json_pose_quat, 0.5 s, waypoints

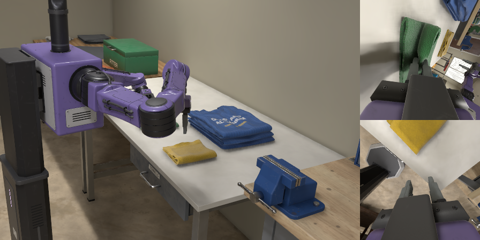R 348 -297 981, 8 -1 -100, 73 -68 6, 43. L 545 176 839, -11 -81 -57, -8 -57 82, 13. Base. Camera -453 -1355 1546, 56 74 -37, 80 -59 5
{"right": {"position": [0.348, -0.297, 0.981], "rotation": [0.021, 0.916, 0.399, 0.032], "gripper": 0.043}, "left": {"position": [0.545, 0.176, 0.839], "rotation": [0.461, 0.885, -0.061, -0.030], "gripper": 0.013}, "base": [0.000, 0.000, 0.000]}

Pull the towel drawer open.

{"left": {"position": [0.549, 0.198, 0.844], "rotation": [0.468, 0.881, -0.060, -0.032], "gripper": 0.032}, "base": [0.000, 0.000, 0.001]}
